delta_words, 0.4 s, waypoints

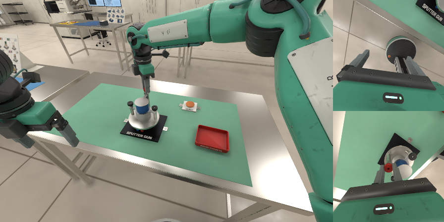R -91 322 501, -1 100 0, 44 0 -90, 23. L -307 297 199, 0 100 0, 100 0 3, 110. Camera 503, 0 68 74, 100 0 0

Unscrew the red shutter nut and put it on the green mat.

R near 1 ccw 24 close 23 L right 0 tipaway 0
